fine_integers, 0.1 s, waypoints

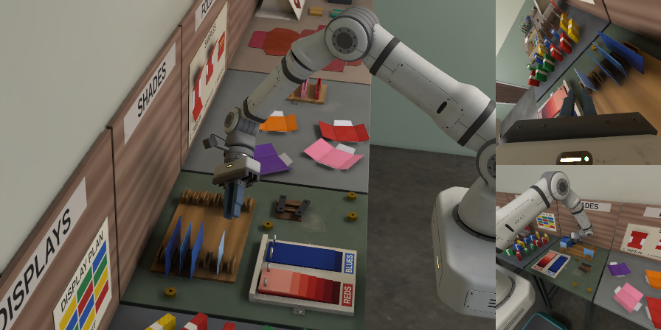R 621 -7 117, -6 80 -60, 75 -36 -55, 14. Base. Camera 413 1366 1067, 11 -85 -51, -99 -16 5
62077,-688,11691,-20300,-9619,-4058,1402,0,0,0

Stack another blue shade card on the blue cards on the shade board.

67436,-602,11649,-20404,-12569,-4444,1402,-25,0,0
